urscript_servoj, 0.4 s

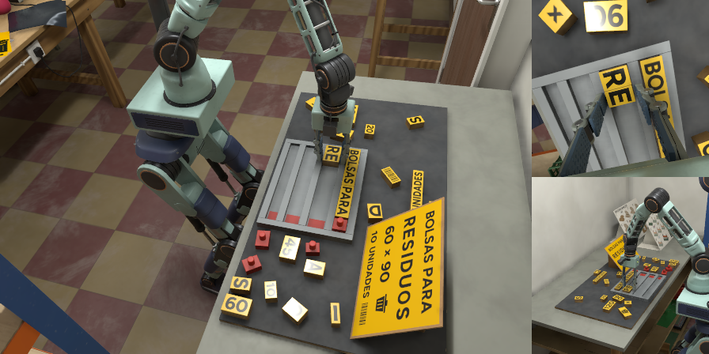R joints -17 34 -33 118 37 40 48, 447 -57 57, 0 8 -100, 100 1 0, 50. Torso joints 363. Base. Camera 558 -835 869, -24 61 -75, 96 28 -8
servoj([-0.2964, 0.6015, -0.5839, 2.0547, 0.6478, 0.6968, 0.8299])
rq_move(163)
set_torso([0.363])
set_base([0.000, 0.000, 0.0000])

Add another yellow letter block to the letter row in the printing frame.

servoj([-0.2884, 0.5493, -0.6207, 2.0606, 0.6015, 0.7344, 0.8235])
set_base([0.000, 0.000, 0.0001])
